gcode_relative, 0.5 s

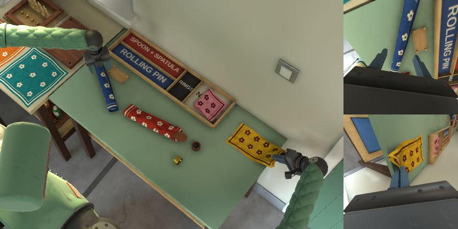R 865 -452 48, 0 75 -67, 1 67 75, 2. L 680 408 131, 0 -1 -100, 86 -50 0, 70. Base. Camera 16 -562 1809, 36 30 -88, 64 -77 0

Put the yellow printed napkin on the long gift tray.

T1 G91 G1 X1.0 Y22.0 Z28.0 A-12.3 B0.0 C0.2 S0.0
